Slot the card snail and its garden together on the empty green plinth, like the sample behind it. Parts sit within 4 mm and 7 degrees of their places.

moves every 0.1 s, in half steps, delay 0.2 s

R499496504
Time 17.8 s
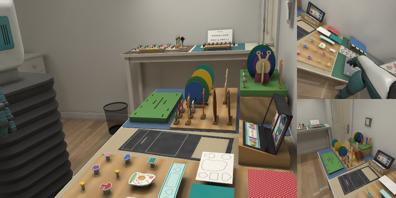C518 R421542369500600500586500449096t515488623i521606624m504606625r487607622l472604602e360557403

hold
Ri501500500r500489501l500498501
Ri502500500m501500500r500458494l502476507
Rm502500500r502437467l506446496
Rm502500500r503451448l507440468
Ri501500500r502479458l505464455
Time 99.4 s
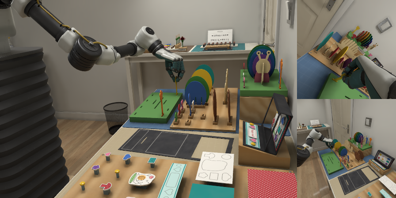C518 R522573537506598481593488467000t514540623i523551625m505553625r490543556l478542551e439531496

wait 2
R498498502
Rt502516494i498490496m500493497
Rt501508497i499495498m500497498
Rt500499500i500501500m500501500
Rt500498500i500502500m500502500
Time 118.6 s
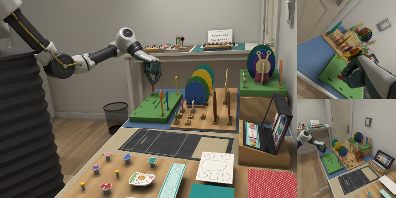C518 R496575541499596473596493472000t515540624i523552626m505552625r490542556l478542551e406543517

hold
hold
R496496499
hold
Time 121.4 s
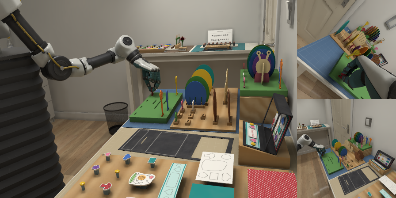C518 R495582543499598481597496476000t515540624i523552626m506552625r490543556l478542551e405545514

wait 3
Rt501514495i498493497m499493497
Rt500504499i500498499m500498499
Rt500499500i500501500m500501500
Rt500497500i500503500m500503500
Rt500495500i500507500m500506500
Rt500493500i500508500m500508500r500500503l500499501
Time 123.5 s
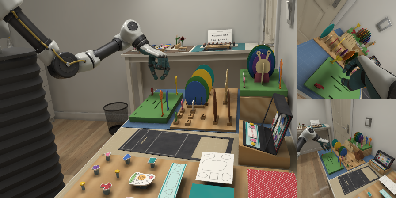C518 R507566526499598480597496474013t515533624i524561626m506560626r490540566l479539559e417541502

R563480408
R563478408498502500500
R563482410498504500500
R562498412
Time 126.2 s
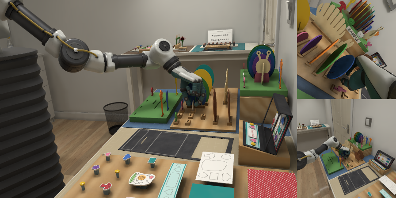C518 R532584491498598479596496471013t515533624i524561626m506560626r490540566l479539560e431531488

Rt500505500i500494500m500494500
Rt500505500i500494500m500495500
Rt500505500
Rt500504499i499497499m500497499
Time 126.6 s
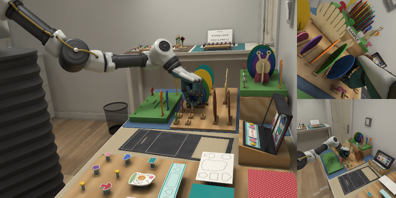C518 R532584491498598479596496471001t515538625i524554626m507553626r490540566l479539560e431531488

Rt501512495i498494497m499494496r500500498l500501498
Rt502520491i498491495m499491494r500500497l501500497
Rt503521490i498490495m499490494r500500497l501501497
R496490499m499489495r500500497l501501497
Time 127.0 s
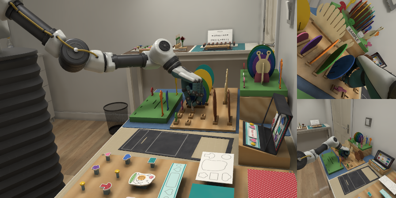C518 R532584491498598479596496471000t515540624i524552625m506552625r490540564l479539558e431531488

R496466501t503520492i497490496r500500497
R494436501r500500497l500500498
R485408505m498489494r500500497l500500498
R468394511
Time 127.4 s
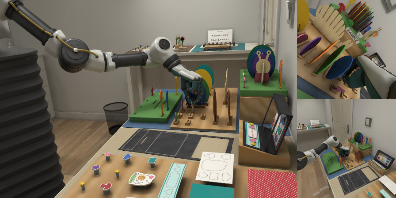C518 R532579491498598479596496471000t515540624i524552625m507552626r490540560l479540555e431531486

R440400520498500500500r500501498l500501498
R416422528496500499500
R394454536496500499500
R385478541496500501500r499501499l500501499
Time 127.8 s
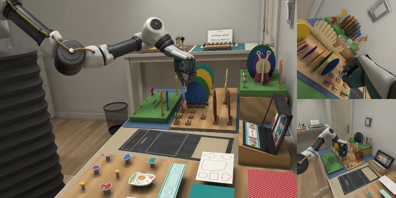C518 R522561495499597478596494471000t515540624i524552625m504551625r490541558l479541552e428532478

R379496542496498501500
R379506544496498501500
R383526540496500501500t502521492r500501499
R398546537496500501500
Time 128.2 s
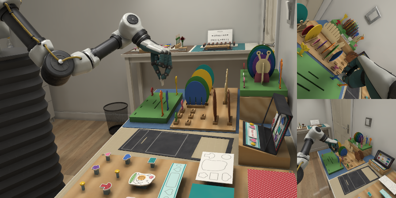C518 R500559502500597475596493472000t515540624i524552625m504551625r490541557l478542551e416541476

R422570529496500501500
R450580520
R476574508
R491556503
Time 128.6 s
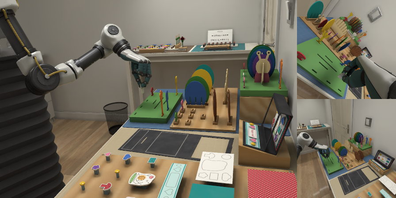C518 R484571508500596473596492473000t515540624i524553625m504552625r490542556l478542551e400549481

R498530502
R498514502
hold
hold
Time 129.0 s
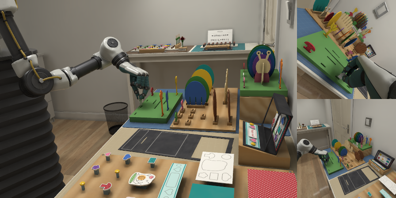C518 R484579508499596473596493473000t515540624i524553625m504552625r490542556l478542551e396550482

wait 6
Rt501520491i497489495r500501499
R500498502
hold
hold
hold
R500498502500496500500
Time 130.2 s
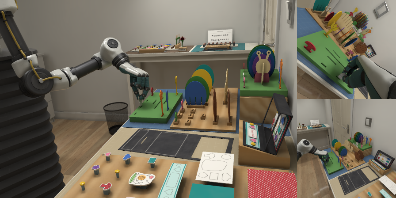C518 R484579508499596473596493473000t514540624i522552625m504552625r490543556l478542551e396550482

R499500504499492504500
R500502502497490504500
R500504502
R498506500
R498506502
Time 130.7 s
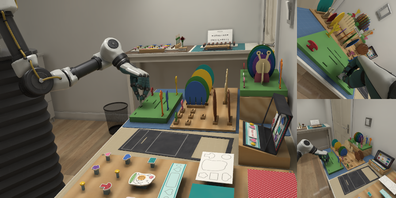C518 R484580508499596472597494477000t514540624i522552625m504552625r490543556l478542551e397550481

R498506500504500499500
R498504498513498498500
R497504495513498496500
R496506497509500497500
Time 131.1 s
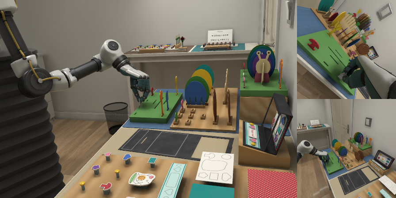C518 R484582508500597475597494478000t514540624i522552625m504552625r490543556l478542551e396550479

R498508502
R500508502
R500508502
R498508502
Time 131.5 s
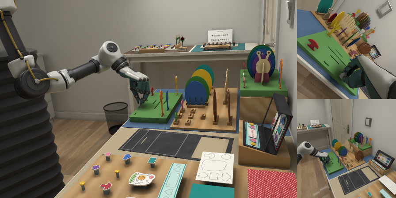C518 R484583508501598478597494477000t514540624i522552625m504552625r490543556l478542551e395550477

hold
R498502500
R500498500
hold
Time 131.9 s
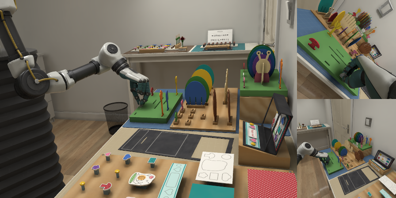C518 R484584508501598478597494477000t514540624i522552625m504551625r490543556l478542551e395550477

R500498502
Rt500520492i499490496
hold
hold
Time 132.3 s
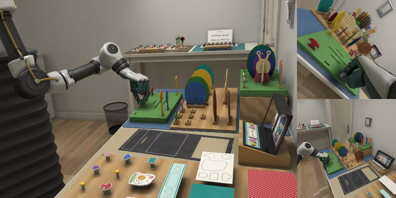C518 R484584508501598478597494477000t514540624i523552625m504551625r490543556l478542551e395550477

Rt500512496i498494498m501494497
Rt500501500i499500500m500499500
Rt500498500i500502500m499502500
Rt500497500i500504500m499504500
Rt500495500i500507500m500508500r500499502l500499501
Rt501494500m501507500r500498504l501498503
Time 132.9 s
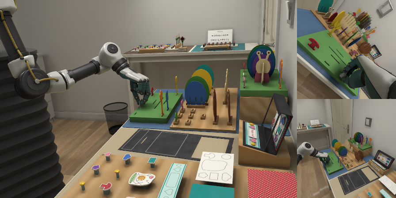C518 R484584508501598478597494477001t514537624i524554625m504553626r490543556l478542551e395550477

R498496502t501497500m502504500l501497504
Rr500499506l500499505
R498484502
R498460502r500500504l500500503
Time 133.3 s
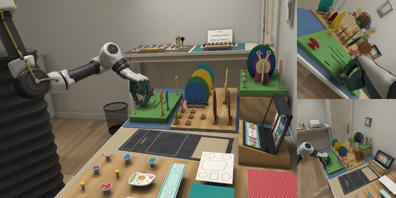C518 R484584508501598478597494477013t514532624i523560625m505560625r490541560l479539555e395550477

R509436497
R530422491500502500500r500500502l501500502
R556424481
R582444472500504502500
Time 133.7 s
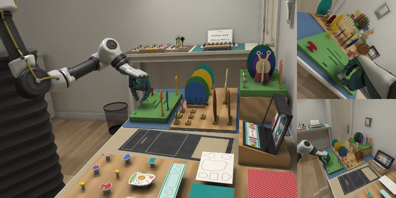C518 R485577508501598478597494477013t515532624i523560626m506560625r490541565l478539558e400548476

R598462464500506502500
R604472462500506502500
R604476464500506500500
R604480466500504500500
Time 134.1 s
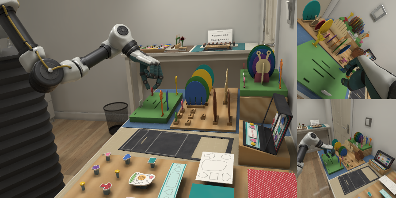C518 R501567502499598478596495474013t515533624i523560626m506560625r490541566l479539559e416540473

R591498469502504500500
R561532478
R533556487500502498500
R509556497
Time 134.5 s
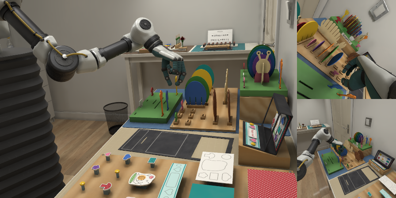C518 R520566495497598479596497471013t515533624i523560626m506560625r490541566l479539559e426533477

R500538502
R496520501
hold
hold
